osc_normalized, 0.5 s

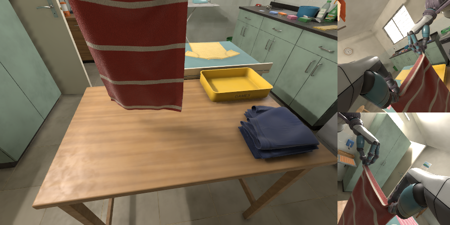R 715 -125 509, 29 29 -91, 66 63 41, 0, tips 21 47 154, 31 63 155, 4 59 153. L 717 119 513, 29 -30 -91, -63 66 -42, 0, tips 18 -44 153, 30 -61 155, 7 -63 155. Base. Head -10 42. Camera 258 -14 463, 73 -13 -67, -17 -99 0

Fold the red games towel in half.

[-0.038, 0.013, 0.078, 0.003, -0.008, 0.003, 1.00, 0.000, 0.000, 0.000, 0.000, 0.000, 0.000, 0.000, 0.000, 0.000, -0.050, 0.009, 0.074, -0.012, -0.008, 0.013, 1.00, 0.000, 0.000, 0.000, 0.000, 0.000, 0.000, 0.000, 0.000, 0.000, 0.000, 0.000, 0.000, 0.000, 0.000]
